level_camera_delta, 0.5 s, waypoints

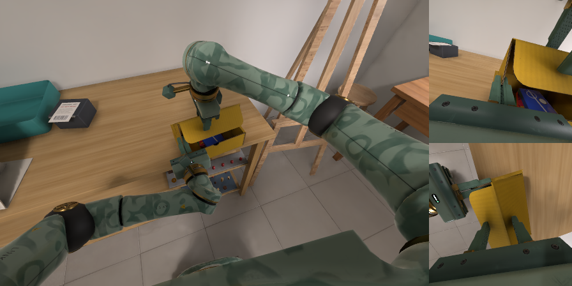R -35 381 381, -8 97 21, -36 -23 90, 48. L -110 453 352, -40 1 92, 92 0 40, 3. Base. Head -13 53. Camera 554, 0 80 61, 100 0 0

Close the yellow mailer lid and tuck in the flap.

R500507503502501501497 L502497500502501500498 B500500500 E500500
